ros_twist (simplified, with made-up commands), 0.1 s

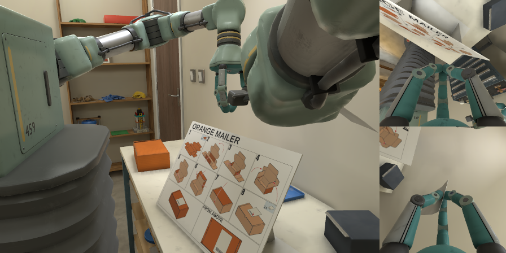R 540 -76 400, 62 76 -18, 36 -7 93, 0, tips 0 -7 147, 5 4 146, -6 4 146. L 479 171 346, -8 -24 -97, 99 -16 -4, 0, tips 0 7 146, 6 -4 147, -7 -4 147. Base. Camera 270 -461 451, 17 96 -23, 98 -18 -2

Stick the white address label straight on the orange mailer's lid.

right_twist: {linear: {x: 0.001, y: -0.003, z: 0.004}, angular: {x: 0.00, y: 0.00, z: 0.00}}
right_gripper: {position: 0.004}
right_thumb: {thumb_x: 0.000, thumb_y: 0.000, thumb_z: 0.000}
right_index: {index_x: 0.000, index_y: 0.000, index_z: 0.000}
right_middle: {middle_x: 0.000, middle_y: 0.000, middle_z: 0.000}
left_twist: {linear: {x: 0.000, y: 0.000, z: 0.000}, angular: {x: 0.00, y: 0.00, z: 0.00}}
left_gripper: {position: 0.000}
left_thumb: {thumb_x: 0.000, thumb_y: 0.000, thumb_z: 0.000}
left_index: {index_x: 0.000, index_y: 0.000, index_z: 0.000}
left_middle: {middle_x: 0.000, middle_y: 0.000, middle_z: 0.000}
cmd_vel: {linear: {x: 0.000, y: 0.000}, angular: {z: 0.00}}
